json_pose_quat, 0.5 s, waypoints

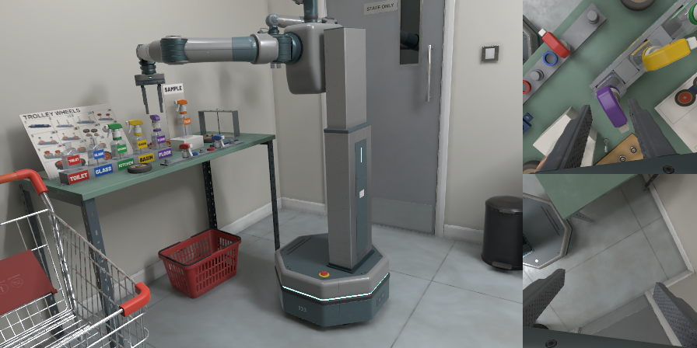R 512 -328 1217, 0 0 -100, 79 -61 0, 125. L 599 514 1063, 0 0 -100, 56 83 0, 52. Base. Camera -933 1627 1222, 62 -74 -26, -78 -62 -8
{"right": {"position": [0.512, -0.328, 1.217], "rotation": [0.000, -0.897, -0.442, -0.001], "gripper": 0.125}, "left": {"position": [0.599, 0.514, 1.063], "rotation": [0.001, 0.292, 0.957, 0.000], "gripper": 0.052}, "base": [0.000, 0.000, 0.000]}

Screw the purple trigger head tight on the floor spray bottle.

{"left": {"rotation": [-0.001, -0.360, 0.933, -0.001]}}
